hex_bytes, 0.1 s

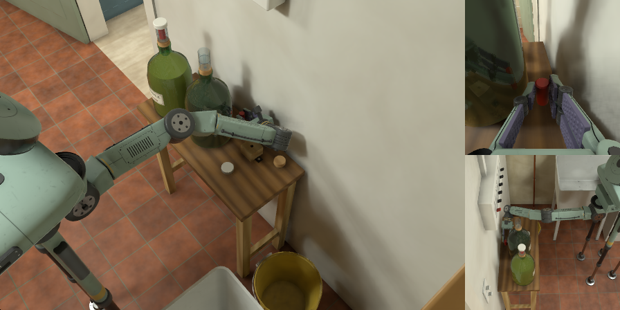R 24 1287 1087, -49 43 76, 84 1 54, 22. Base. Camera 1365, -1 82 58, 100 1 0

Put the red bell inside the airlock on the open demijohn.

7F97D970977C7EF841FF9800800800
